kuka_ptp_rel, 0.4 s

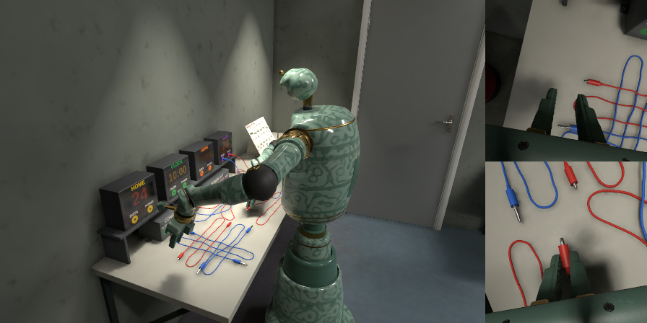R joints 57 22 -91 116 68 -83 41, 312 32 58, 8 37 -93, 98 -22 0, 11. L joints 74 93 -92 108 90 -53 35, 412 509 137, 38 -1 -92, 0 -100 1, 25. Torso joints 352. Base. Camera -158 1192 753, 38 -86 -34, -92 -39 -2

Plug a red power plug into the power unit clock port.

R: PTP_REL {A1 3.85, A2 9.08, A3 5.82, A4 4.45, A5 4.07, A6 -4.26, A7 15.16}
R: GRIP(0.0)
L: PTP_REL {A1 -0.01, A2 0.00, A3 -0.01, A4 -0.06, A5 0.05, A6 0.06, A7 -0.10}
